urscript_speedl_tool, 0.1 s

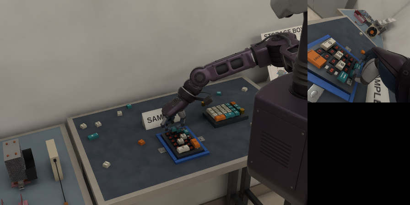R 33 726 1007, -4 100 -1, -94 -4 -35, 7, tips 14 25 91, 15 51 92, 5 37 56, -8 34 51, -18 33 46. Base. Camera 758, -2 52 85, 100 4 0

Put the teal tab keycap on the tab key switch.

speedl(in_tool([-0.004, -0.007, -0.009, 0.00, 0.00, 0.00]), a=5)
rq_move(221)
set_thumb([-0.002, -0.012, 0.002])
set_index([0.000, 0.009, -0.007])
set_middle([0.000, 0.000, 0.000])
set_ring([0.000, 0.000, 0.000])
set_little([0.000, 0.000, 0.000])
set_base([0.000, 0.000, 0.00])
